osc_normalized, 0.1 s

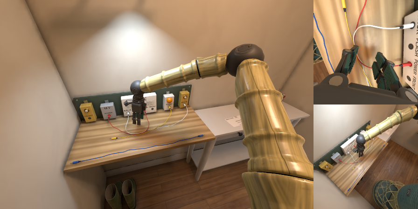R 763 -60 98, 4 8 -100, 89 -45 0, 50. Camera 136 -23 638, 80 -21 -57, -25 -97 0

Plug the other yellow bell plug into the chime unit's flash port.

[-0.049, 0.153, -0.010, 0.004, -0.005, 0.178, 0.11]
